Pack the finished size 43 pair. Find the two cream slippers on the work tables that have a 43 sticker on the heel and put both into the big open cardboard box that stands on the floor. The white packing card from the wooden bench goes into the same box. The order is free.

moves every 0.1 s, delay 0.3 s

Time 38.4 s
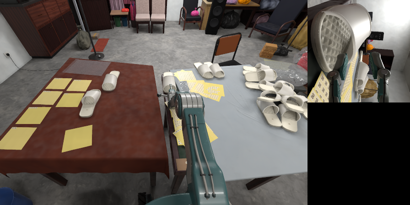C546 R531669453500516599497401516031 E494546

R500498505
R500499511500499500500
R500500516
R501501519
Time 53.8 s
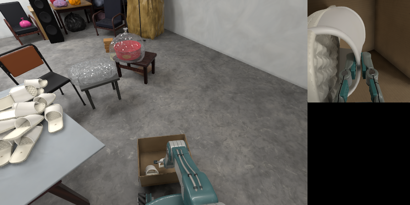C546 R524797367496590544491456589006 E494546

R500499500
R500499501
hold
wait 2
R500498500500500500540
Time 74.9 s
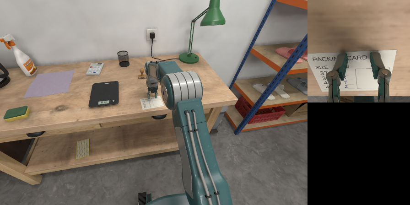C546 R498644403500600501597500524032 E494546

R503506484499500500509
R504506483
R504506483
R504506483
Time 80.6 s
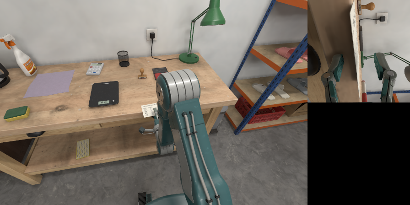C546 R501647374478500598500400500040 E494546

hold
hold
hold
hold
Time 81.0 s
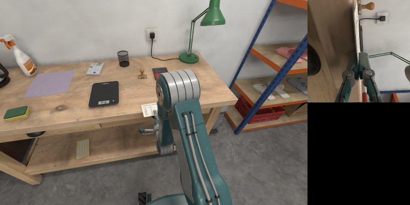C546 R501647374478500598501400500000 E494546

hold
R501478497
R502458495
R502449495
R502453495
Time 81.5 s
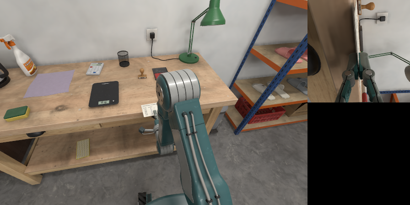C546 R501647374478500598500400500000 E494546

R501470496501499500500
hold
R501498500
hold
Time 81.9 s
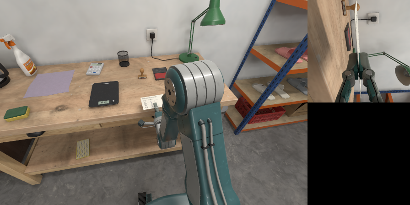C546 R501628372478500598500400501000 E494546

hold
B499501503
B498502508
B496504515
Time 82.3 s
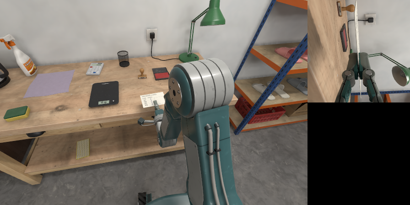C546 R501626372477500597500400500000 E494546

B493506521
B491507528
B490508534
B488509539
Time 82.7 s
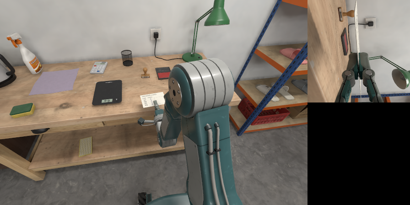C546 R501626372477500597500400500000 E494546

B486511545
B485512550
B484513555
B482514560
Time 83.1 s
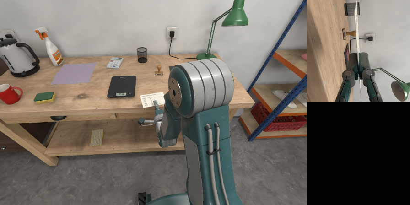C546 R501626372477500597500400500000 E494546

B480515565
B478516569
B477517572
B477518575
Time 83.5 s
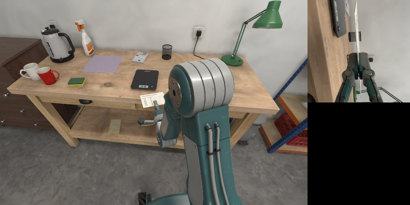C546 R501626372477500597500400500000 E494546

B476518579
B475518581
B474519583
B474519584
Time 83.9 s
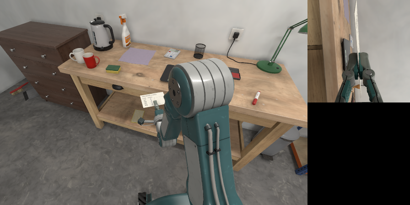C546 R501626372477500597500400500000 E494546

B474519585
B473520586
B473520586
B473520586
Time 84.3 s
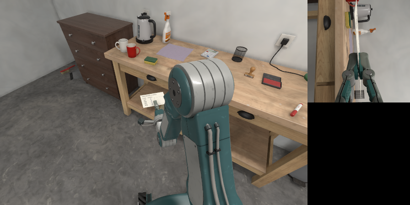C546 R501626372477500597500400500000 E494546

B474519585
B474519584
B475518582
B475518580
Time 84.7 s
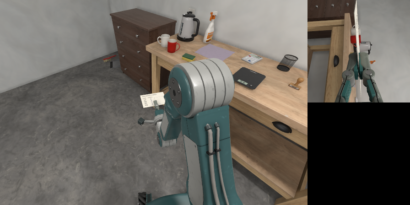C546 R501626372477500597500400500000 E494546

B476518577
B477517574
B479516570
B480515566
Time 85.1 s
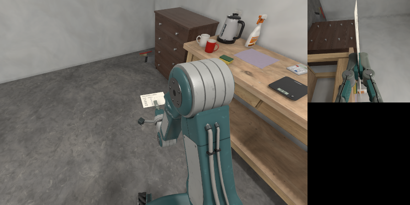C546 R501626372477500597500400500000 E494546

B481515562
B482514558
B484513553
B486511547
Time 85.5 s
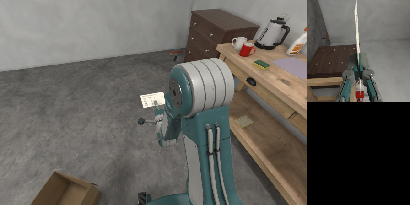C546 R501626372477500597500400500000 E494546

B488510541
B489508536
B491507530
B493506524
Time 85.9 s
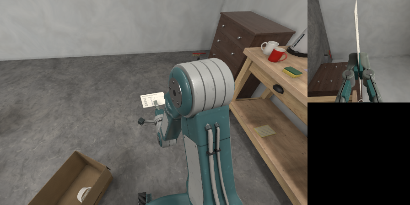C546 R501626372477500597500400500000 E494546

B495505518
B496503512
B498501506
B501501505
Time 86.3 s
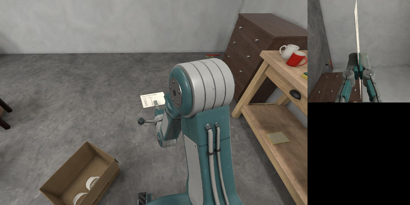C546 R501626372477500597500400500000 E494546

B504503513
B507507524
B511511535
B514514545
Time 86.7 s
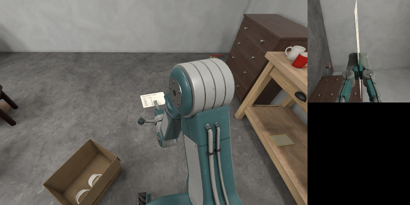C546 R501626372477500597500400500000 E494546

B515516555
B517518563
B519520569
B520521574
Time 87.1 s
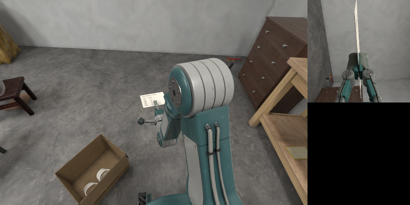C546 R501626372477500597500400500000 E494546

B521522577
B521523580
B522524580
B521523578
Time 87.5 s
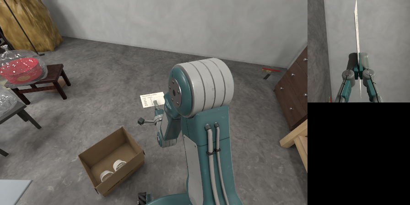C546 R501626372477500597500400500000 E494546

B520522575
B519520570
B517518564
B515516556
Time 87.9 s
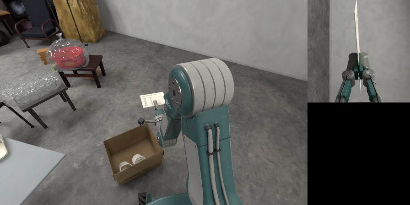C546 R501626372477500597500400500000 E494546

R502498499500500500500 B513513547
B511510537
B508507527
B504504515
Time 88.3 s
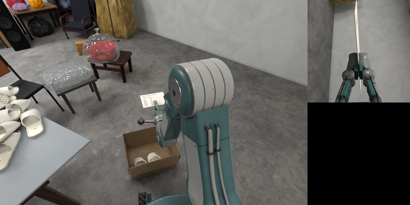C546 R501626372477500597500400500000 E494546

B504502508
B513503515
B529507531
B541511543
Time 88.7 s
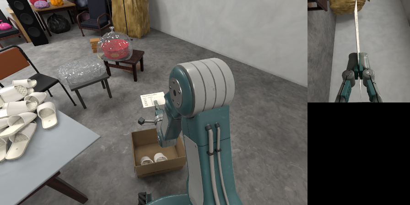C546 R502626372477500597500400500000 E494546

B543512546
B535509538
B520504522
R501498498
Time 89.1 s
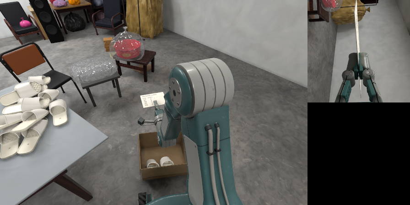C546 R501626372477500597500400500000 E494546

hold
hold
hold
hold
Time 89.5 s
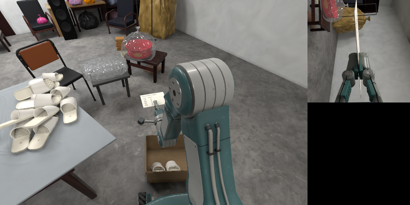C546 R501626372477500597500400500000 E494546

R502501499499500500500
R511511499494502499500
R522524500488504497500
R533536501483507496500
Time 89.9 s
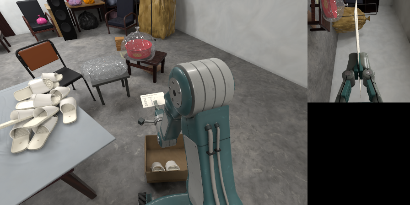C546 R501626372477500597500400500000 E494546

R539544500479508497500
R542548500478509497500
R542549500478509498500
R542549500478509499500
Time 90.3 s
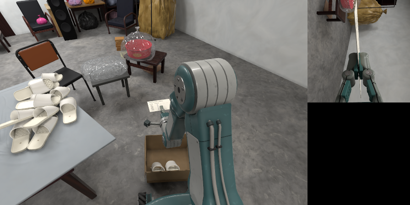C546 R511638372485519597497402519000 E494546

R542548500478509499500
R542548500479510499500
R541548499480510500500
R540548499481509501500
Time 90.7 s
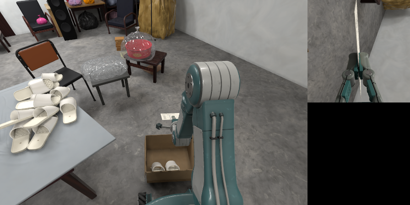C546 R529660373497550587499413550000 E494546

R538549499482508502500
R535552499483507503500
R532554499484506503500
R528555498486505502500
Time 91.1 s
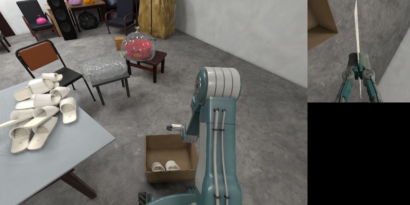C546 R547682373507573568508431572000 E494546

R524556498488504502500
R520558498489503502500
R518559498490502502500
R513559498492500502500
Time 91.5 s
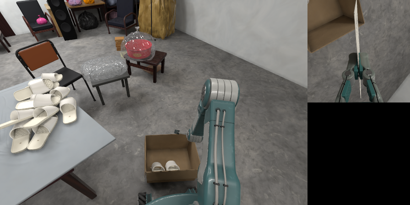C546 R558703372509585551516448584000 E494546

R510560497494499502500
R507560497496499501500
R505561498497499501500
R503561498498498500500
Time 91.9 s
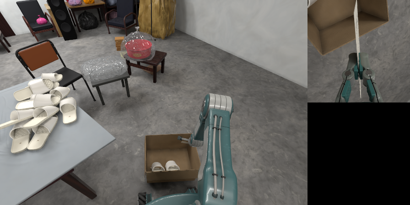C546 R566733371507593536519463591000 E494546

R503561498
R503561498501498499500
R503559498502498499500
R502553498502498500500
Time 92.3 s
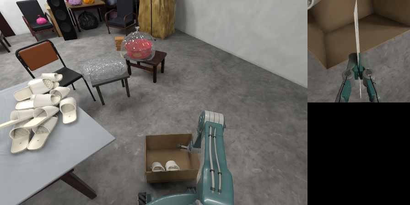C546 R569761370505595532518468593000 E494546

R501545500
R501534501
R500523501501500499500
R500511501
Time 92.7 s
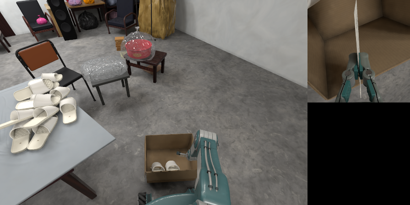C546 R570786369505594533516467593000 E494546

hold
hold
hold
hold
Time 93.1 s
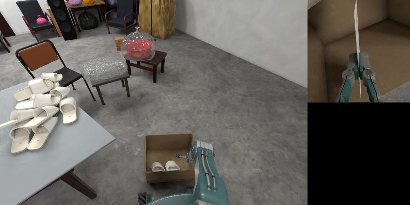C546 R570795370506594534515466593000 E494546

hold
hold
R499499500
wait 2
R500498500
hold
R500498500500500500540
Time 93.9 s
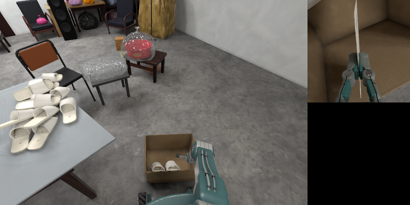C546 R570795370506594534515466593000 E494546

R500498500500500500540
R500498500500500500540
R500499499500500500534
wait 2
R500498500
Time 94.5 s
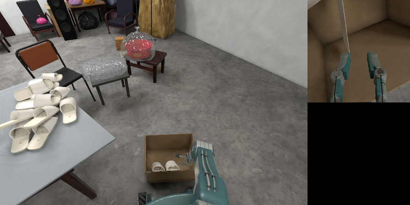C546 R570795370506594534515466593033 E494546

hold
R500491498
R499479496500500501500
R499465494
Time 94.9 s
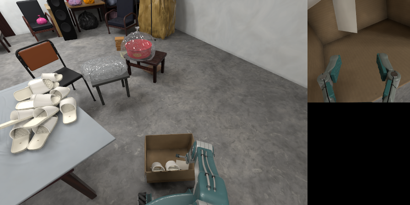C546 R570795370506594533515466593049 E494546

R498455492
R495449493501500500500
R491447497503500499500
R487448501505500499500
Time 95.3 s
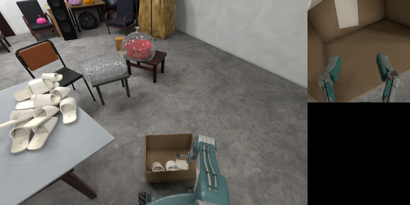C546 R570787368505594534516466593049 E494546

R484449505507500499500
R482450508508500499500
R481450509508500498500
R482455508508500498500
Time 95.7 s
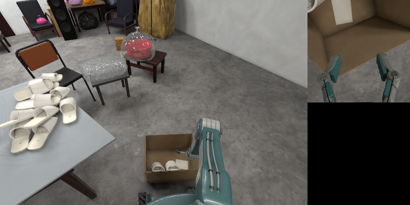C546 R566765367506592538516462591049 E494546

R485462506507500499500
R490475504505500499500
R495488502
R499496500501500500500
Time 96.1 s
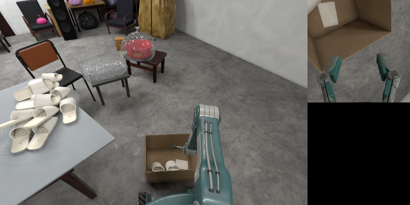C546 R559745370508587548514451586049 E494546

hold
R500499500
hold
hold
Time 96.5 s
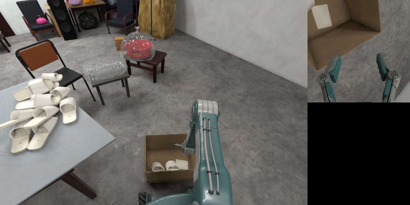C546 R556739372509585552514447584049 E494546

hold
hold
hold
hold
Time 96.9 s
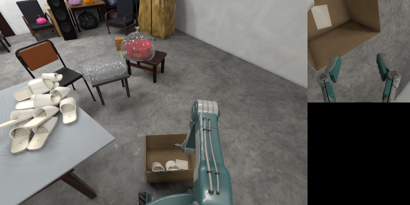C546 R556739372509585552514447584049 E494546

hold
hold
hold
hold
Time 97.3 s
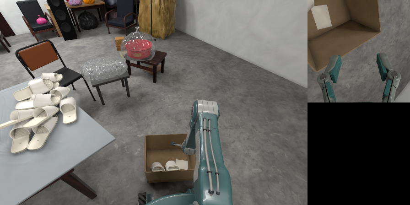C546 R556739372509585552514447584049 E494546

done
